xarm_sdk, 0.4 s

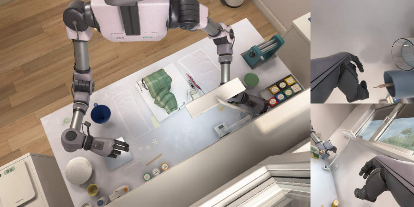R 545 -71 324, 15 60 -79, 15 77 62, 37, tips 15 21 124, 23 73 125, 5 73 126, -11 40 66, -27 38 59. L 315 686 177, -30 83 -48, -86 -45 -24, 13, tips 16 -27 109, 23 -66 110, 5 -43 74, -11 -40 66, -27 -38 60. Base. Camera 652 74 1298, -30 1 -95, 3 100 0
right.set_servo_cartesian([544.8, -70.8, 324.3, 141.8, 1.3, 167.7])
right.set_gripper_position(330)
right.move_thumb(14.8, 20.8, 124.0)
right.move_index(22.8, 73.1, 125.1)
right.move_middle(5.0, 73.1, 125.5)
right.move_ring(-11.3, 39.8, 65.9)
right.move_little(-27.1, 38.0, 59.1)
left.set_servo_cartesian([314.7, 685.5, 177.0, -153.8, 57.7, -39.9])
left.set_gripper_position(114)
left.move_thumb(15.5, -26.9, 108.5)
left.move_index(22.6, -66.2, 109.8)
left.move_middle(5.0, -43.5, 74.2)
left.move_ring(-11.3, -40.2, 65.7)
left.move_little(-27.1, -37.8, 59.5)
base.move(0.0, 0.0, 0.0)

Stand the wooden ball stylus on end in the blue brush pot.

right.set_servo_cartesian([544.9, -70.9, 324.4, 141.7, 1.2, 167.8])
right.set_gripper_position(331)
right.move_thumb(14.8, 20.6, 124.1)
right.move_index(22.7, 72.4, 125.1)
right.move_ring(-11.3, 39.8, 66.1)
right.move_little(-27.3, 38.0, 58.6)
left.set_servo_cartesian([321.9, 657.4, 211.6, -153.8, 57.9, -39.7])
left.set_gripper_position(112)
left.move_thumb(15.5, -27.0, 108.5)
left.move_index(22.6, -65.6, 109.7)
left.move_middle(5.0, -43.5, 74.3)
left.move_ring(-11.4, -40.2, 65.8)
left.move_little(-27.2, -37.9, 59.0)
base.move(0.0, -0.1, 0.0)
